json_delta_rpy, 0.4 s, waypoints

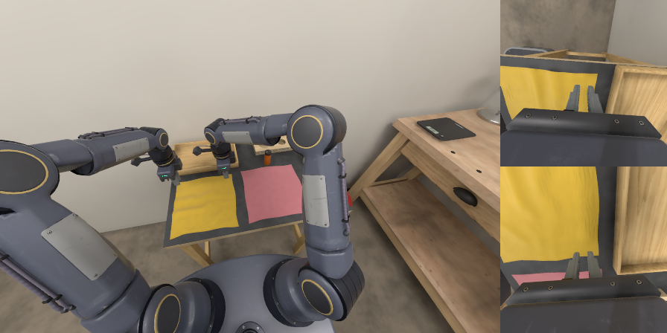R 490 14 55, 0 0 -100, 100 1 0, 14. L 489 214 56, 0 0 -100, 100 0 0, 14. Base. Head -10 50. Camera 50 -13 618, 63 -11 -77, -17 -98 0

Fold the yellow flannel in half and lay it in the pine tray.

{"right": {"position": {"x": -86.9, "y": 9.5, "z": 2.9}, "rotation": {"roll": -0.3, "pitch": -0.1, "yaw": 0.0}}, "left": {"position": {"x": -86.9, "y": -10.3, "z": 3.4}, "rotation": {"roll": -0.1, "pitch": -0.5, "yaw": 0.5}}, "base": {"forward": -0.1, "left": 0.0, "turn_left": 0.0}, "head": {"pan": 0.1, "tilt": 0.0}}
